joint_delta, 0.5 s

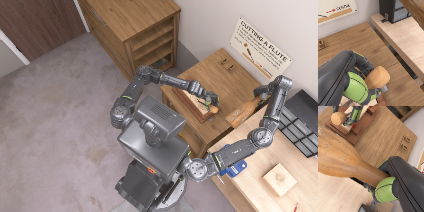R joints 97 33 -86 44 100 -94 -57, 594 -313 1096, -15 -38 -91, 29 87 -41, 0, tips 14 48 120, 21 46 124, 4 42 123, -12 47 122, -27 47 108. L joints 74 20 -84 97 59 -54 67, 472 -103 982, -24 -37 -90, -91 41 7, 32, tips 16 -20 124, 22 -68 125, 4 -67 126, -12 -62 122, -27 -63 109. Torso joints 479. Base. Camera -173 -203 2278, 33 26 -91, 59 -81 -2

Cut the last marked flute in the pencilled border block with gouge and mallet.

R501490501479506487493500t514534477i496468478m502491494l500500500 L501498500502498498503485t503461486i498524491m500507497r500505498l500500500 B500500500
